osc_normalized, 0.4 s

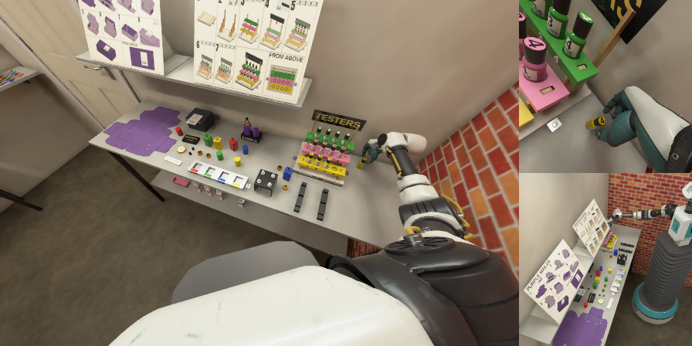R 451 -640 75, -1 0 -100, 97 -24 -1, 18, tips 15 24 124, 15 70 125, 7 44 74, -10 40 66, -21 39 59. Base. Head -14 55. Camera 61 -24 711, 55 -14 -82, -24 -97 0

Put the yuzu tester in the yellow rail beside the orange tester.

[0.004, -0.002, -0.073, 0.004, 0.001, 0.002, 0.63, 0.000, 0.000, 0.000, 0.000, 0.000, 0.000, 0.000, 0.000, 0.000, 0.000, 0.000, 0.000, 0.000, 0.000, 0.000, 0.000, 0.000, 0.000, 0.000, 0.000]
